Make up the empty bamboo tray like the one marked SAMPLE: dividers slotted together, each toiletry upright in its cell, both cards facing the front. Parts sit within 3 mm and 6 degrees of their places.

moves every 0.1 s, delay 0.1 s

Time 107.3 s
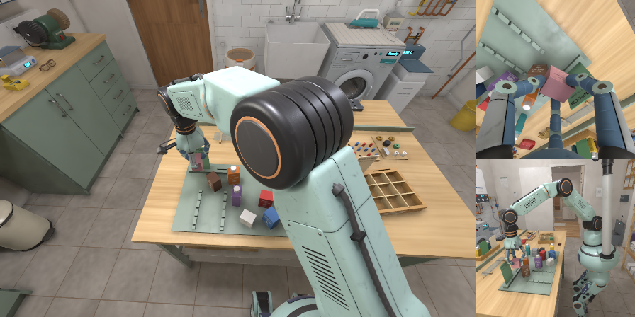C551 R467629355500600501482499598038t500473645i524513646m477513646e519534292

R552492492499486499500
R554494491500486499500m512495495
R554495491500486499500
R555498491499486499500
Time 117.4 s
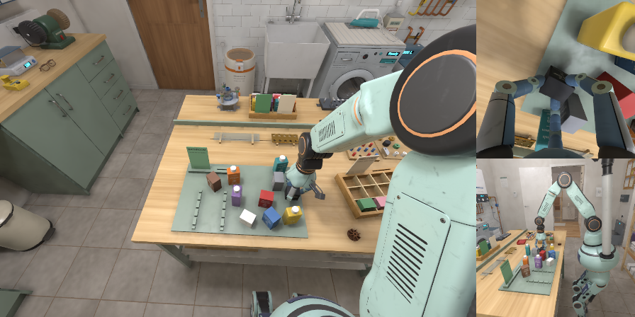C551 R555654339500600500401500510038t500473646i523513646m476513646e556521289

R500465500
R501461500
R504463499
R517473499500499500500
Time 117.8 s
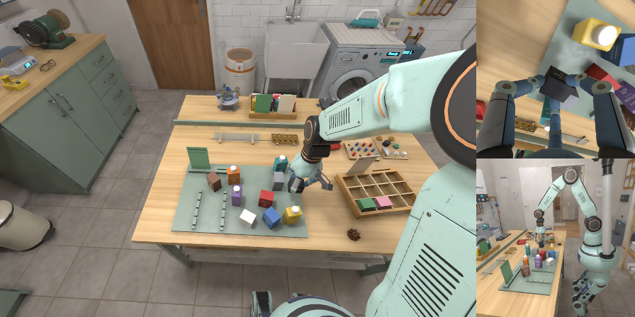C551 R555639340500600500400500510038t500473646i523513646m476513646e556515279

R532483498500498500500
R544491496499497500500
R550494496500496500500
R552496496500496500500
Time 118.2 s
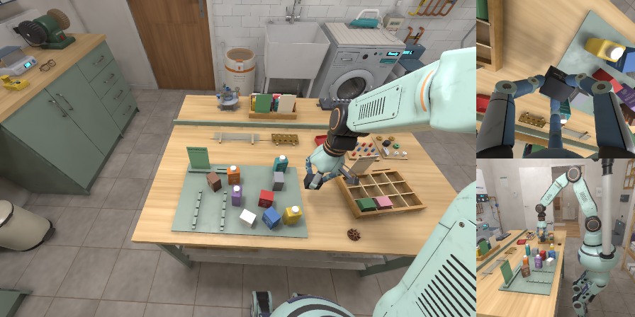C551 R570632338499600500400499506038t500473646i523513646m476513646e560513273

R553496495500497499500
R554496495500497499500
R554497495500496499500
R553500496499496499500
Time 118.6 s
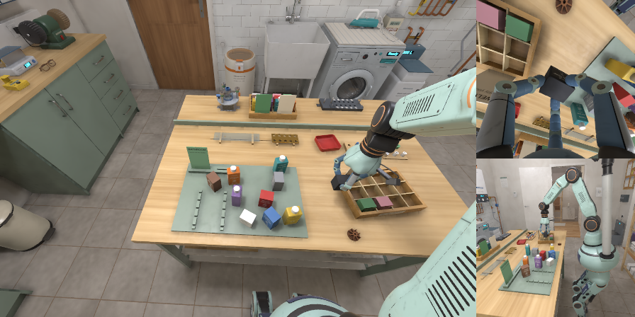C551 R593631337499600500400499501038t500473646i523513646m476513646e566513273

R554503496499496499500
R552505496500496499500
R553508495500496499500
R553509495500497499500
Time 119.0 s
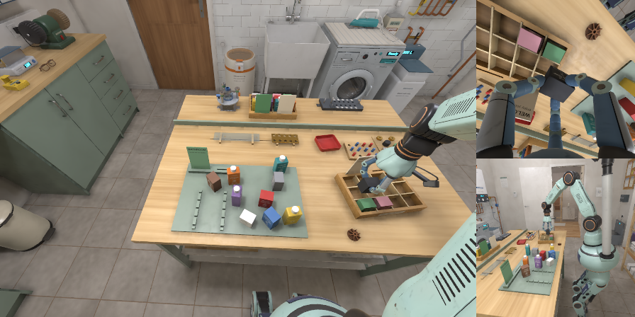C551 R616632335499600500400499495038t500473646i523513646m476513646e576517277

R553510496500497499500
R552510496500496499500
R550511496500496499500
R542512497
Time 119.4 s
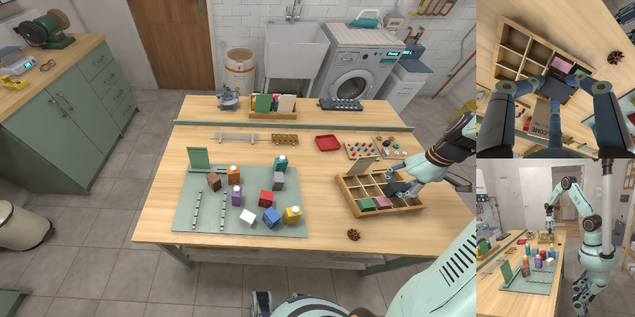C551 R639636333499600500401499489038t500473646i523513646m476513646e588523281

R530514498500498499500
R516519499
R505521500
R500514500
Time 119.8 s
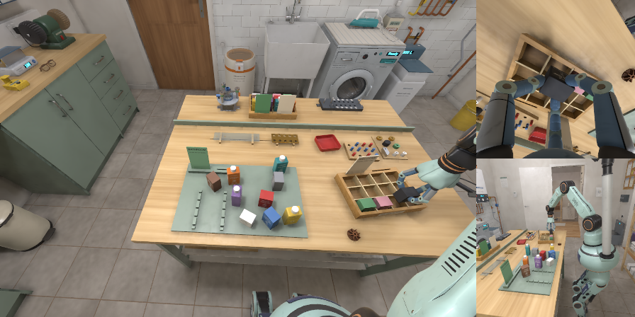C551 R650644332500600500401500486038t500473646i523513646m476513646e597530285

hold
hold
hold
hold
R500506499501501500500
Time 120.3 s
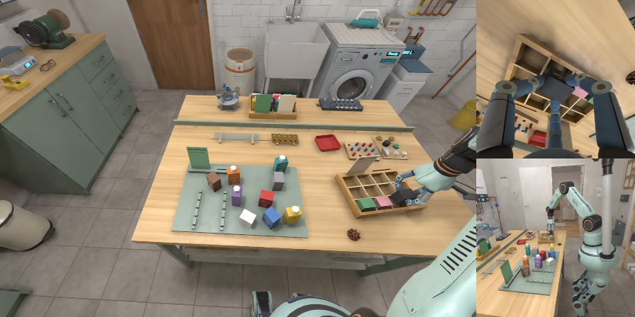C551 R650646332500600500401500487038t500473646i523513646m476513646e598531286

R500513499
R500519499
R500522500i487494495m513495495
R499519500
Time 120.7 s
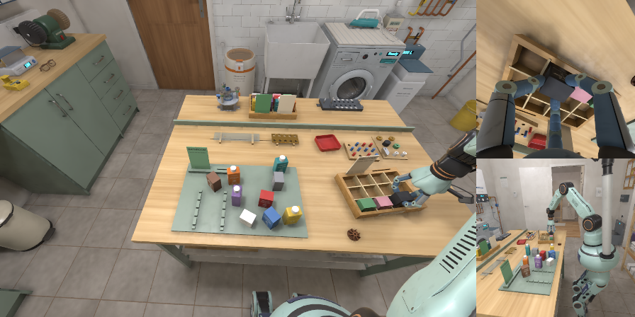C551 R650651332500600501401500487038t500473646i523513646m476513646e600533287

R500513500
hold
R500502500
hold
